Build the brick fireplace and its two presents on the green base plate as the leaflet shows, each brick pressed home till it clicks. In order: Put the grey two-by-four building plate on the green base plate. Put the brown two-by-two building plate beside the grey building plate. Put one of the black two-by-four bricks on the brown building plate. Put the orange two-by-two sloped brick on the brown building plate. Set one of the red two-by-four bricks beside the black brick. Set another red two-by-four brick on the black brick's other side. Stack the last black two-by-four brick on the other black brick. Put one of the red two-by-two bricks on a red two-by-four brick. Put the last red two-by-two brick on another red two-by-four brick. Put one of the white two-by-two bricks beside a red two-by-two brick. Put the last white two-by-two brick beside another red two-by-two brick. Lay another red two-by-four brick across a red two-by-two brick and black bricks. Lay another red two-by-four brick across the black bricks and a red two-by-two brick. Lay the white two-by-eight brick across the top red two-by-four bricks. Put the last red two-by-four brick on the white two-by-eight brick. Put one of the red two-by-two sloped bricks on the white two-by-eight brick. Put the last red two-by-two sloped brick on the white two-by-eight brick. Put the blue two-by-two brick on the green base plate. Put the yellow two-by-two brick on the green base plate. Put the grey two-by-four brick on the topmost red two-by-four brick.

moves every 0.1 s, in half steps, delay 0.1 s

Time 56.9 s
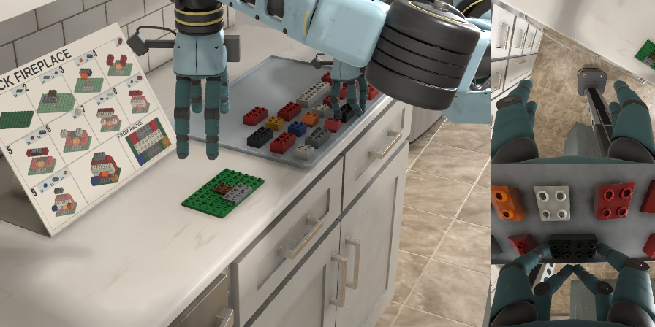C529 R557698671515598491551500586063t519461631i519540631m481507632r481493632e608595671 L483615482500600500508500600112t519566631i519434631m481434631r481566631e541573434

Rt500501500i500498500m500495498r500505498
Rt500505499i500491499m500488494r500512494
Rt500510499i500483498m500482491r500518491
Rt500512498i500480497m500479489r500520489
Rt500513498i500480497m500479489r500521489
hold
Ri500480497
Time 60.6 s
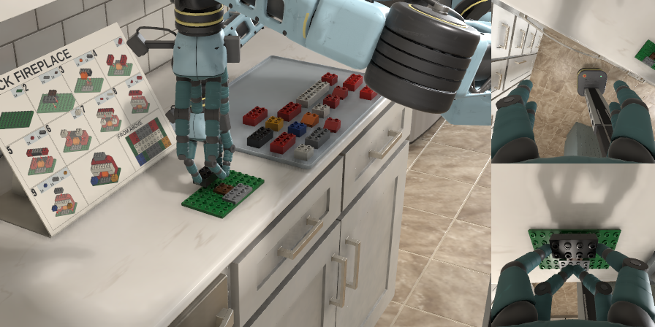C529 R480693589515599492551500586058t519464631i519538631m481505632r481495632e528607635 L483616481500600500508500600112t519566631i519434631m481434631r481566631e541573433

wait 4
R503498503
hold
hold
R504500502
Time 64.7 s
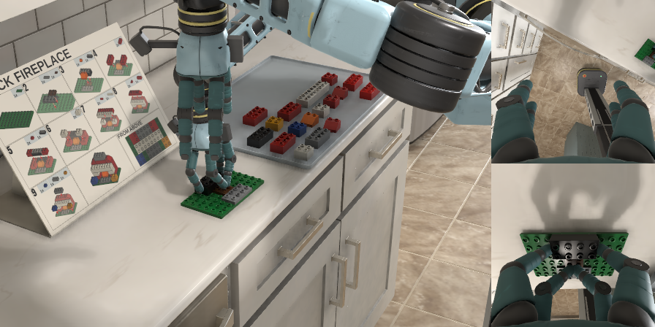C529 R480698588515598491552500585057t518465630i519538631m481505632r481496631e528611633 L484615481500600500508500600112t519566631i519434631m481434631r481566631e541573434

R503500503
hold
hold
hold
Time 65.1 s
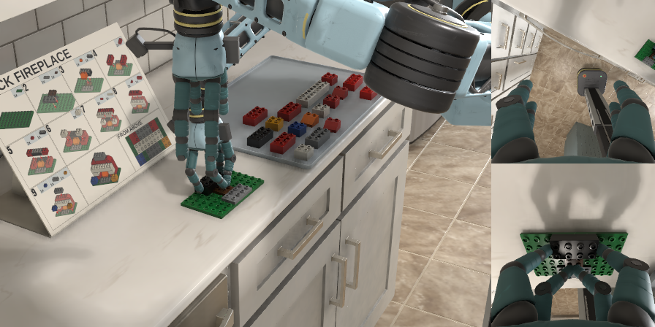C529 R480698588516598491552499586057t518465630i519538631m481505632r481495632e528610634 L483616481501600500508500600112t519566631i519434631m481434631r481566631e541574434

hold
hold
Rt500491500i500503500m500461468
Rt500485500i500511500
R504502502t500481499i500514499
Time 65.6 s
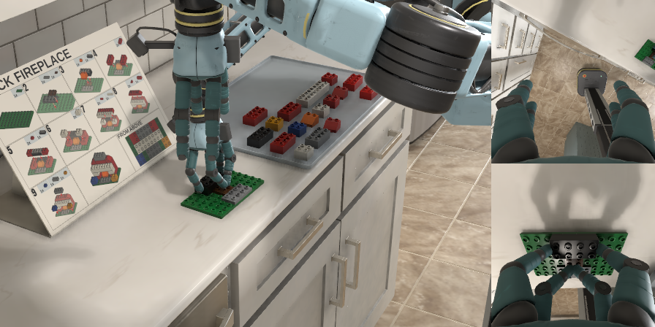C529 R480698588516598491552500586058t518464630i519538631m481505632r481495632e528610634 L483616481500600500508500600112t519566631i519434631m481434631r481566631e541573433

Rt500490500i500513499r500539469
Rt500502501i500501500
Rt500508501i500495501
Rt500507501i500493501
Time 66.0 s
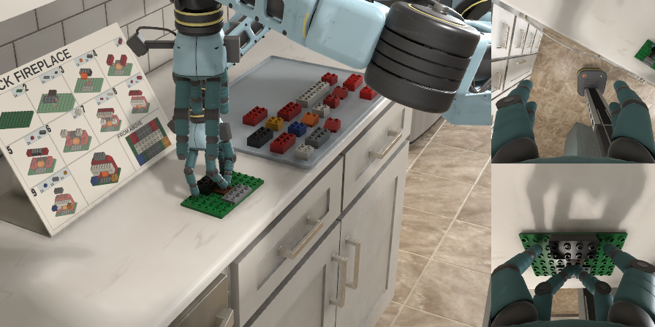C529 R480698589516598491552500586085t518450630i519551630m481505632r481495632e528610634 L483616481500600500508500600112t519566631i519434631m481434631r481566631e541573433

Rt500504500
Ri500497500
hold
hold
R504488502
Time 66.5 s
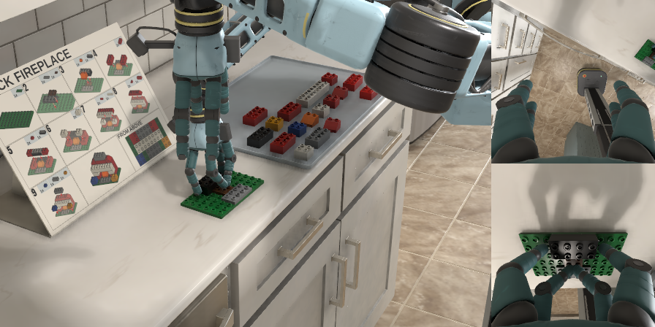C529 R480698589516598491552500586071t518457631i519544631m481505632r481495632e528610634 L483616481500600500508500600112t519566631i519434631m481434631r481566631e541573433

R504474502
R503446503
R509424510500502500500e504456526
R524412535500514500500
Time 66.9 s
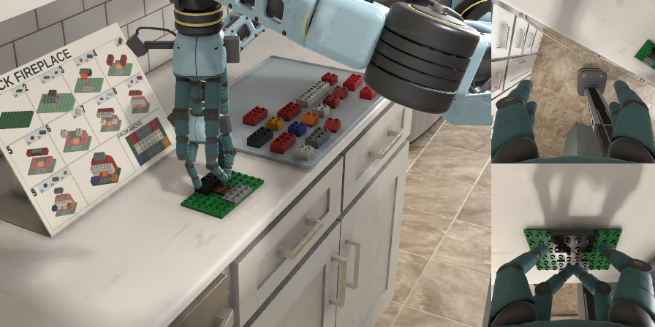C529 R480693589515598491552500586070t518457631i519543631m481505632r481495632e528608635 L483616481500600500508500600112t519566631i519434631m481434631r481566631e541574433

R544414563499526497500
R565430595497546497500
R581448619496564494500
R590468632494582493500
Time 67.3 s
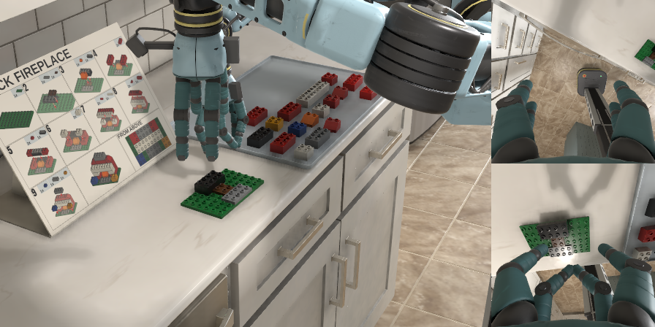C529 R488679599514598487566500575070t518457631i519543631m481505632r481495632e535599648 L483616481501600500508500600112t519566631i519434631m481434631r481566631e541573433

R593480635492592492500
R595490636492600494500
R594496634491602496500
R596502634491604496500
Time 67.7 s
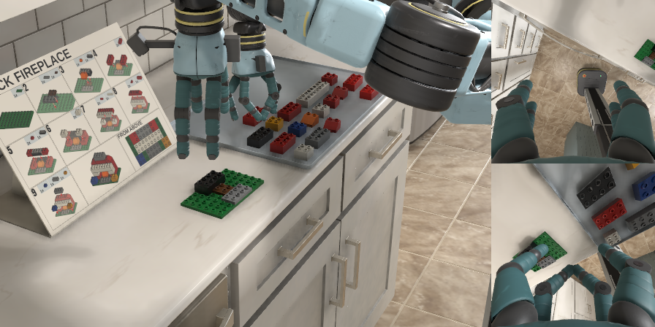C529 R505676625504597476597501523070t518457631i519543631m481505632r481495632e567597670 L483615481500600500508500600112t519566631i519434631m481434631r481566631e541573433

R597508633490600498500
R595518632492594499500
R591526626494584499500
R579536612496566500500e606498488 Le497502501
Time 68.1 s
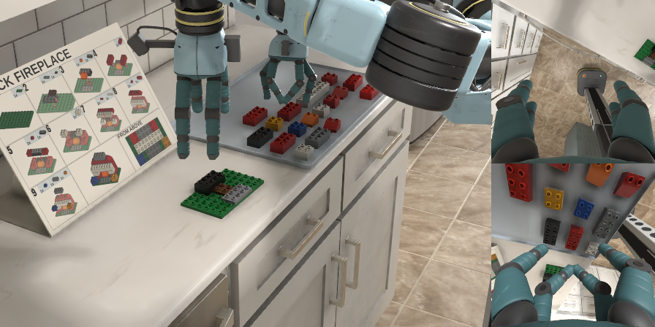C529 R518677645491596472596501472070t518457631i519543631m481505632r481495632e590596674 L483615481500600500508500600112t519566631i519434631m481434631r481566631e541573433

R566546593498550499500e569504487
R548554565500532500500
R532556542500518500500
R517546521500508500500
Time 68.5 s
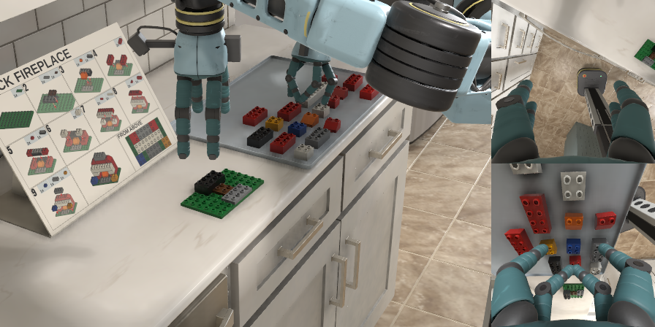C529 R529685660483595474584500446070t518457631i519543631m481505632r481495632e605596672 L483615481500600500508500600112t519566631i519434631m481434631r481566631e541574433

R508532508
R504518502
hold
hold
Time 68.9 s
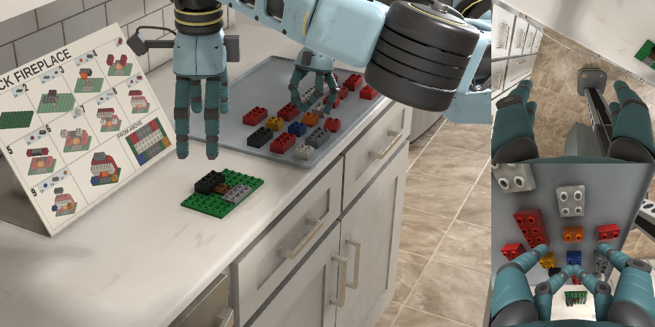C529 R530691662483595474583500444070t518457631i519543631m481505632r481495632e603596672 L483616482500600500508500600112t519566631i519434631m481434631r481566631e541574433

hold
R501498498
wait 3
R502498496
R501498494
hold
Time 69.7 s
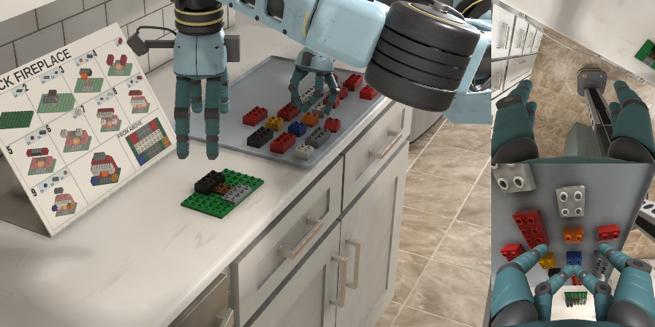C529 R530691662483595474583500444070t518457631i519543631m481505632r481495632e603596672 L483615481500600500508500600112t519566631i519434631m481434631r481566631e541574433

hold
hold
hold
Rt500515500i500486500m500494495r500506496
Rm500503499r500497499
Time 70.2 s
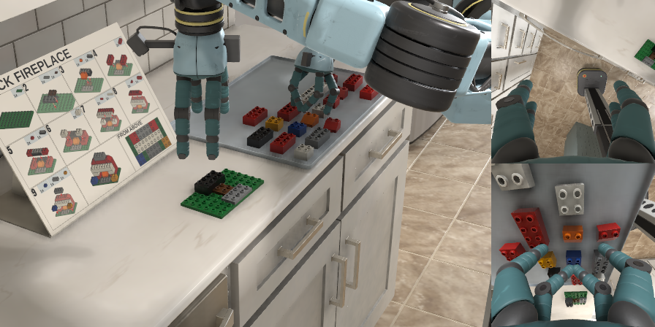C529 R530691661483595474583500444070t518457631i519543631m481505632r481495632e603596672 L483615481500600500508500600112t519566631i519434631m481434631r481566631e541574433

Rt500512500i500487500m500503499
hold
Rr500499500
hold
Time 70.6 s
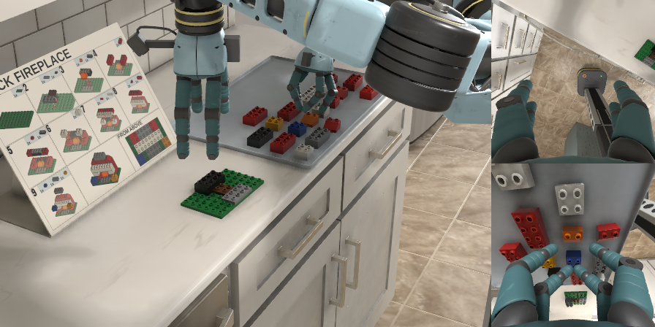C529 R530691661483595474583500444042t518471631i519530631m481508631r481492631e603596672 L483615481500600500508500600112t519566631i519434631m481434631r481566631e541574433

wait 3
R502508501
R502516501
R502524501
R502526501
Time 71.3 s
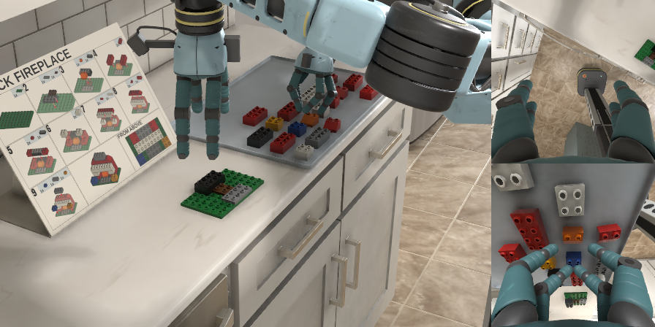C529 R530692661483595474583500444041t518472631i519529631m481508631r481492631e602596672 L483615481500600500508500600112t519566631i519434631m481434631r481566631e541574433

R502524501
R502518501
R502512501
hold
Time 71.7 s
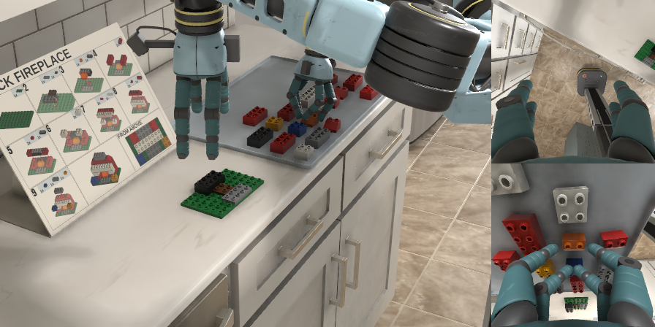C529 R529697662483595474583500444041t518472631i519529631m481508631r481492631e599597673 L483615481500600500508500600112t519566631i519434631m481434631r481566631e541574433

hold
hold
hold
Rt500505500i500495500m500496500r500504500
hold
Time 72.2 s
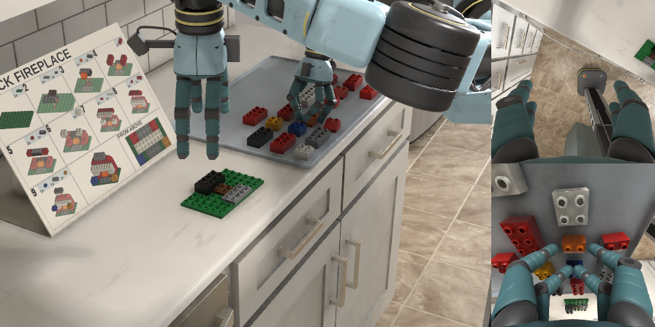C529 R530698662483595474583500444041t518472631i519529631m481508631r481492631e599597673 L483615481500600500508500600112t519566631i519434631m481434631r481566631e541574433

Rt500505500i500495500
Rt500505500i500495500
Rt500505500i500495500
Rt500501500i500499500
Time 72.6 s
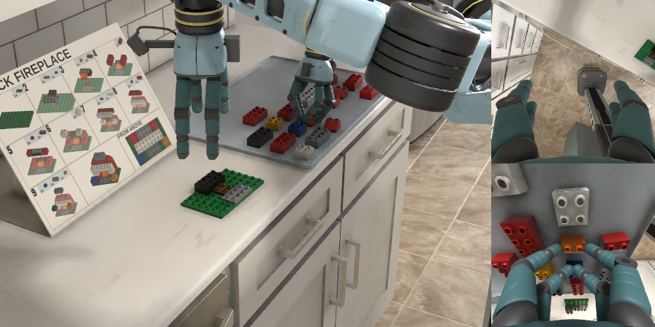C529 R530698662483595474583500444029t518478631i519523631m481507632r481493632e599597673 L483615481500600500508500600112t519566631i519434631m481434631r481566631e541574433

Rt500504499i500492498m500491496r500509496
Rt500508497i500485495m500484492r500516492
Rt500512496i500481493m500480489r500520489
hold
Ri500482493m500480489
Ri500482494
R501492498
R501482498
R497464488500496500500
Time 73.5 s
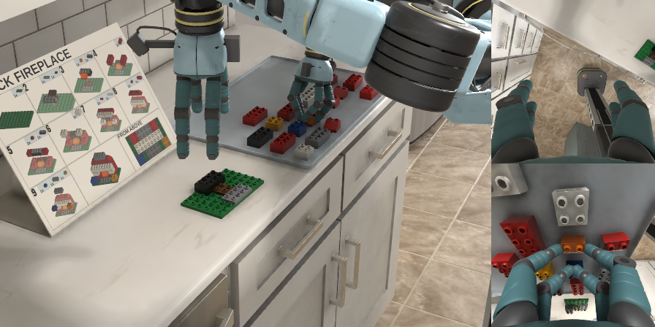C529 R530697662483595474583500444026t518479631i519522631m481505631r481495631e599597673 L483615481500600500508500600112t519566631i519434631m481434631r481566631e541574433

R489444471500490500500
R471436443500476500500
R451440408500458500500
R435452381501438498500
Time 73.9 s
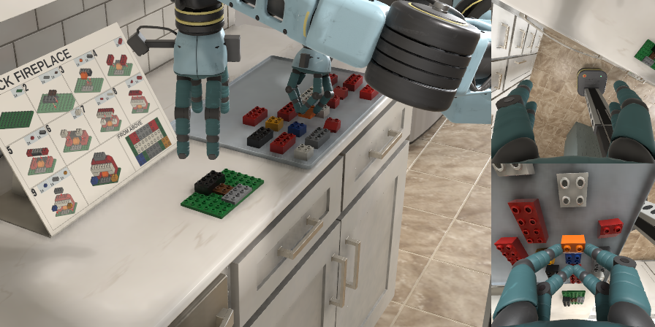C529 R527688656485595473587500451026t518479631i519522631m481505631r481495631e599596673 L483615482500600500508500600112t519566631i519434631m481434631r481566631e541573433

R424466366501422498500
R422476360502408501500
R423484359502402501500e335504477
R424490357499398502500e325504455
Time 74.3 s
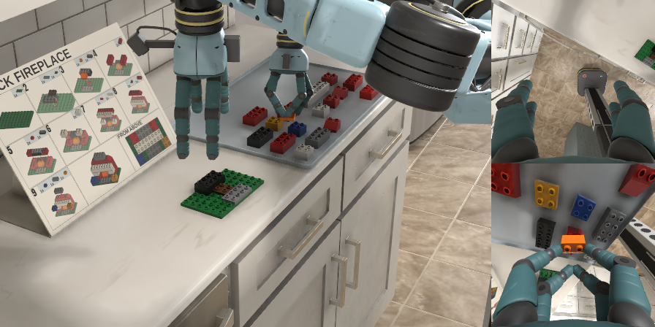C529 R515683637497595470599500489026t518479631i519522631m481505631r481495631e583597673 L483616481500600500508500600112t519566631i519434631m481434631r481566631e541573434

R424492357500396500500e325500436
R425496358499400502500e329508411
R425500358501406503500
R431506364501418503500
